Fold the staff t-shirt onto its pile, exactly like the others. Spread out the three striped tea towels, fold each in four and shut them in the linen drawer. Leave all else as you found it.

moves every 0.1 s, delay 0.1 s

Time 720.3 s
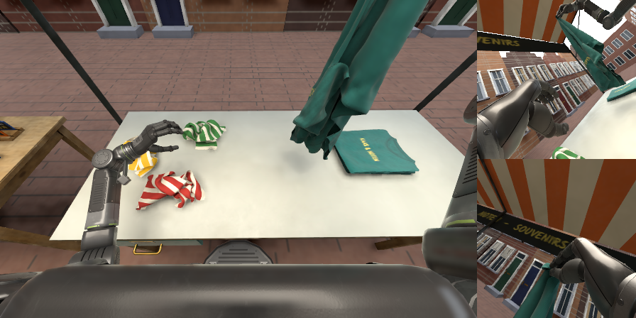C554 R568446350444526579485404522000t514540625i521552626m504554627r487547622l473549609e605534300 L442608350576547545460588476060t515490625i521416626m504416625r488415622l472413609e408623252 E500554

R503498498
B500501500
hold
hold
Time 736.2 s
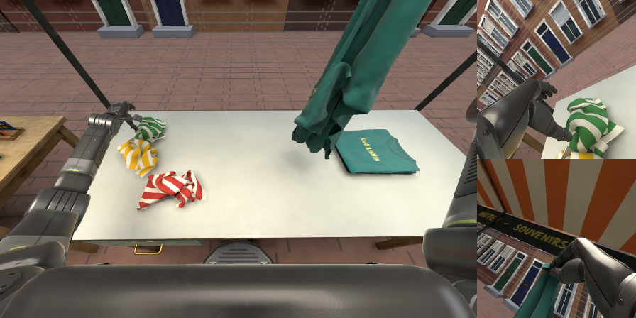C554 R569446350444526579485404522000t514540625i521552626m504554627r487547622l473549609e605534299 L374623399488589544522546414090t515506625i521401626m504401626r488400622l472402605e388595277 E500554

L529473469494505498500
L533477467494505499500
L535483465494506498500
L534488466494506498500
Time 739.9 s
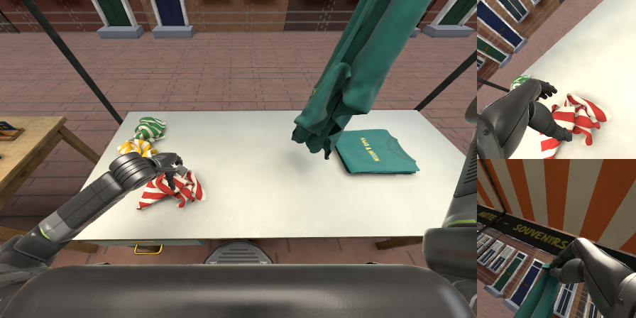C554 R569446350444526579485404522000t514540625i521552626m504554627r487547622l473549609e604534300 L441629325500600500501500400090t515506625i521401626m504401626r488400622l472402605e381601253 E500554

L504534502
L504536502
L504537502
L504537502
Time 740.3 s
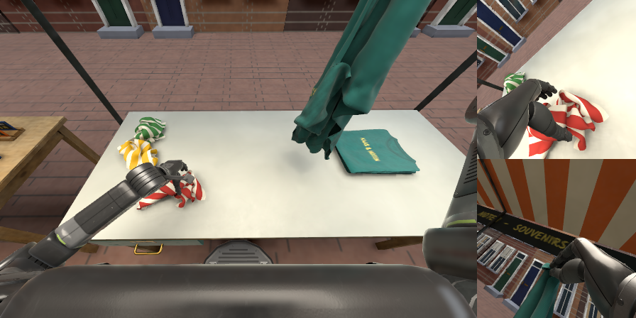C554 R569446350444526579485404522000t514540625i521552626m504554627r487547622l473549609e604534300 L442645326500600500501500400090t515506625i521401626m504401626r488400622l472402605e385607248 E500554

L504536502
L503529502e507507497
L502521501
L501510501
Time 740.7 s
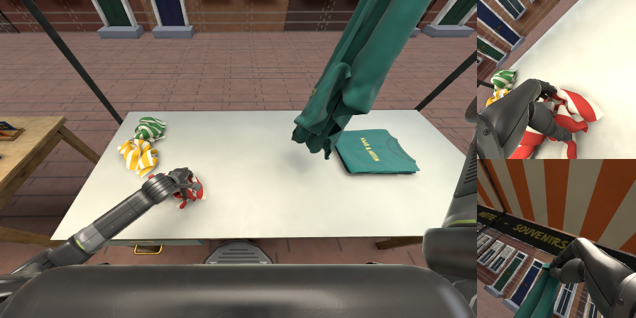C554 R569446350444526579485404522000t514540625i521552626m504554627r487547622l473549609e604534300 L444659327500600500501500400090t515506625i521401626m504401626r488400622l472402605e388611247 E500554

hold
hold
hold
L499500499t500498500i500502500m500502500r500502500l500503501
Lt500496500i500504500m500504500r500504500l500504502
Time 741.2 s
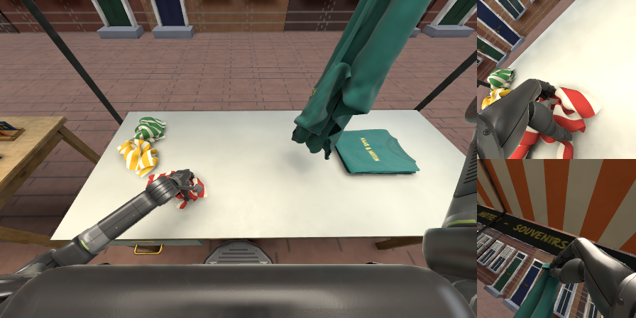C554 R569446350444526579485404521000t514540625i521552626m504554627r487547622l473549609e604534300 L444660328500600500501500400090t515506625i521401626m504401626r488400622l472402606e388611247 E500554

Lt500496500i500504500m500505500r500504500l500505502
Lt500496500i500504500m500505500r500505500l500505502
Lt500496500i500504500m500505500r500505500l500504501
Lt500496500i500504500m500505500r500505500l500506501
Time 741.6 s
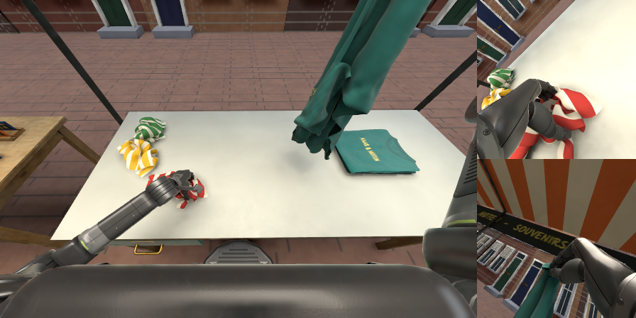C554 R569446350444526579485404522000t514540625i521552626m504554627r487547622l473549609e604534300 L444661328500600500501500400078t515500625i521407626m504408625r488407622l473410609e388611246 E500554

Lt500496500i500504500m500505500r500505500l500504500
Lt500496500i500504500m500505500r500505500l499501499
Lt500496500i500504500m500505500r500505500l499498499
Lt500496500i500504500m500505500r500505500l499497498
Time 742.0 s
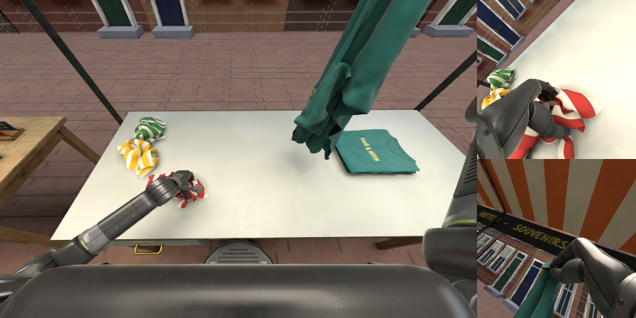C554 R569446350444526579485404522000t514540625i521552626m504554627r487547622l473549609e604534300 L444661328500600500501500400068t515496625i521412626m504414626r488413622l473418611e388611246 E500554

Lt500496500i500504500m500505500r500505500
Lt500496500i500504500m500505500r500505500l499492498
Lt500496500i500504500m500505500r500505500
Lt500496500i500504500m500505500r500505500
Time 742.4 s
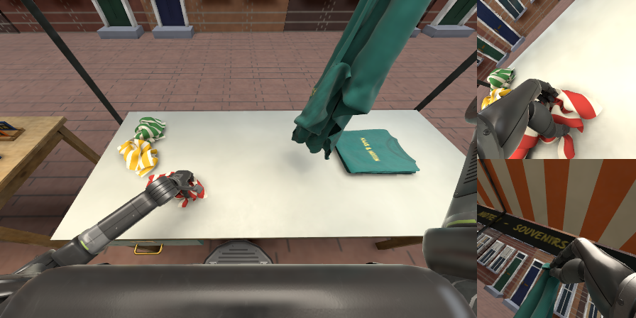C554 R569446350444526579485404522000t514540625i521552626m504554627r487547622l473549609e604534300 L444661328500600500501500400058t515491625i521416626m504420626r488419622l473412610e388611246 E500554

Lt500496500i500505500m500506500r500505500
Lt500496500i500505500m500506500r500505500
Lt500495500i500505500m500506500r500505500
Li500505500m500506500r500505500
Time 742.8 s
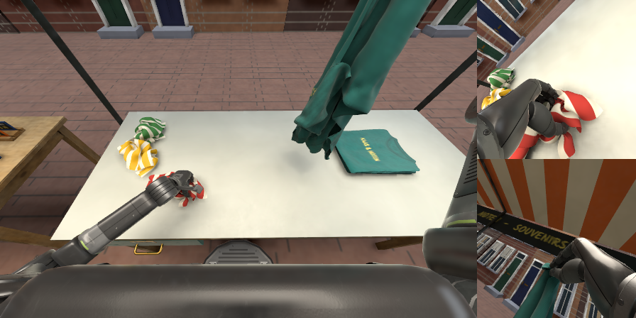C554 R569446350444526579485404522000t514540625i521552626m504554627r487547622l473549609e604534300 L444661328500600500501500400049t515488625i521421626m504426626r488424622l472410609e388611246 E500554

Lt500496500i500506500m500506500r500505500
Lt500495500i500506500m500506500r500505500
Li500506500m500506500r500505500
Lt500495500i500506500m500506500r500505500
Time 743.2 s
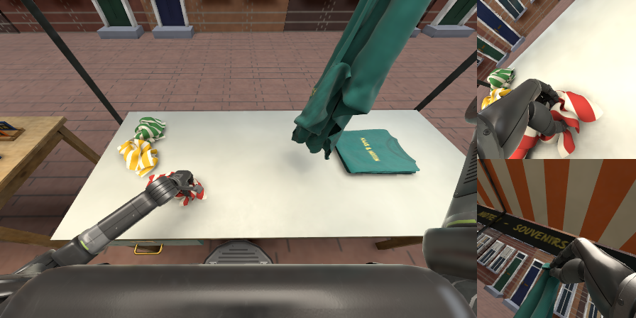C554 R569446350444526579485404522000t514540625i521552626m504554627r487547622l473549609e604534300 L444661328500600500501500400036t515483625i521429626m504434626r488431622l472410609e388611246 E500554

Lt500495500i500506500m500506500r500506500
Lt500495500i500506500m500506500r500506500
Lt500494499i500507499m500507499r500506500
Lt500494499i500507499m500507499r500506500
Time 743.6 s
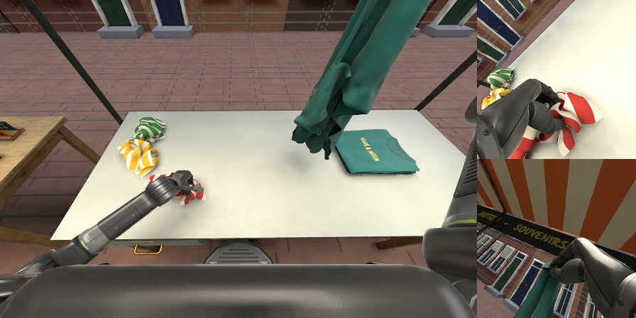C554 R569446350444526579485404522000t514540625i521552626m504554627r487547622l473549609e604534300 L444661328500600500501501400026t516479625i521435626m504440626r488437622l472410609e388611246 E500554

Lt499495500i500506500m500506500r500506500
Lt499496500m500506499r500506499
Lt500495500i500505500m500506499r500506499
Lt500494500i500506500m500507499r500506500
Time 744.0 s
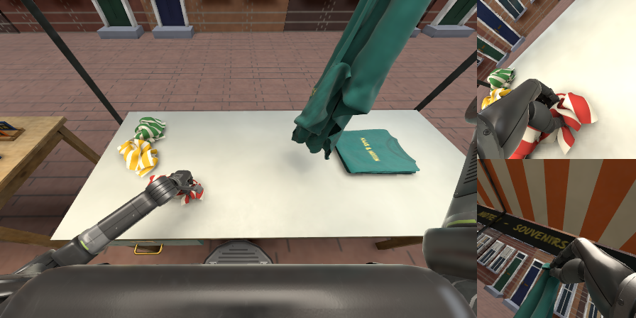C554 R569446350444526579485404522000t514540625i521552626m504554627r487547622l473549609e604534300 L444661328500600501501501400016t515475625i521441626m504446626r488444622l472410609e388611246 E500554

Lt500493500i500507500r500505500
Lt500497499i500508499m500505499r500505500
Li500509498r500505499
Lt501483496i500510496m501506497
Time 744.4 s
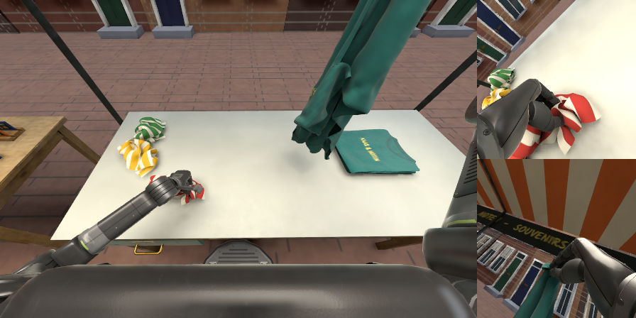C554 R569446350444526579485404521000t514540625i521552626m504554627r487547622l473549609e604534300 L444660328500600501501501400012t515475625i521447626m503450626r488450622l472410609e388611247 E500554

Lt503471492i499513495m501508496l500501500
Lt504462486i498516492m501510494
Lr500501500l500501500
Lt504464486i498516492m503510495l500502501
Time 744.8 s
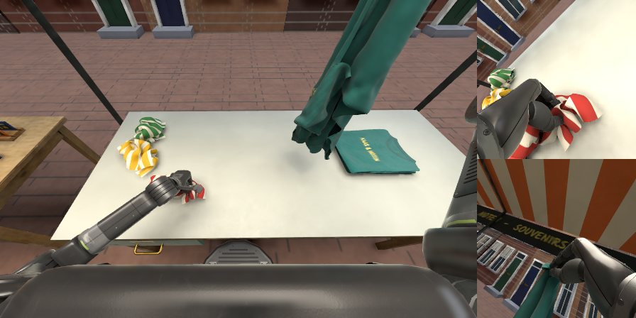C554 R569446350444526579485404521000t514540625i521552626m504554627r487547622l473549609e604534300 L444660328500600501501501400005t514472625i522451625m502452625r488452622l472411609e388611247 E500554

hold
hold
L499487500i498517492l501499500
L499472500
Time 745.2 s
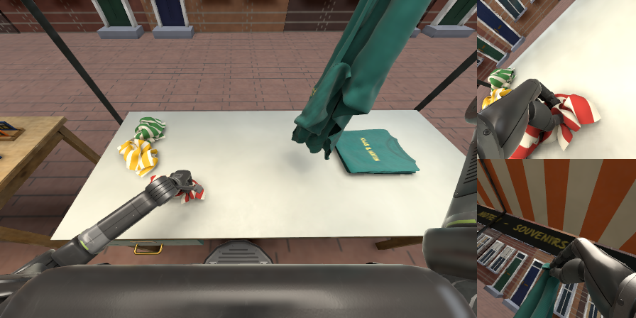C554 R569446350444526579485404521000t514540625i521552626m504554627r487547622l473549609e604534300 L444659327500600500501500400005t514470625i521451625m506450627r487452622l472413610e388611247 E500554

L497457501
L494449500m499512493
L492448499i499517492
L490451499
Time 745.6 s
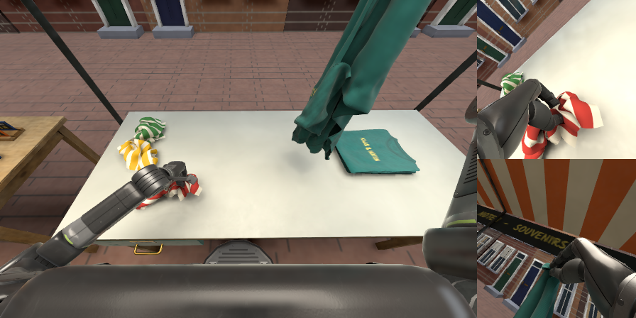C554 R569446350444526579485404521000t514540625i521552626m504554627r487547622l473549609e604534300 L442639327500600501501501400005t514470625i520451625m506450627r488453622l472412610e383605251 E500554

L488458500
L487465500
L485474499
L483482499499499500500e486481498
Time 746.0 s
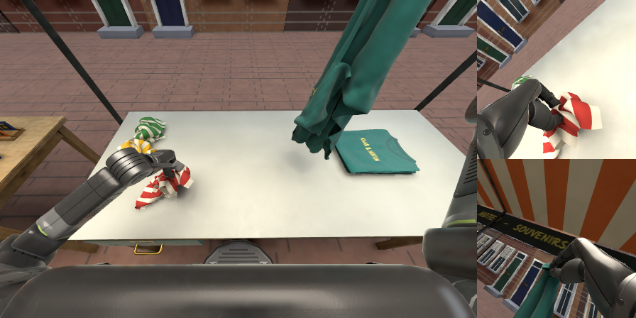C554 R569446350444526579485404521000t514540625i521552626m504554627r487547622l473549609e604534300 L438626328500600501501501400005t514470625i520451625m506450627r488453622l472412610e380600254 E500554

L478489498499498500500
L471492498500498500500
L463494496500497500500
L458495495500497500500
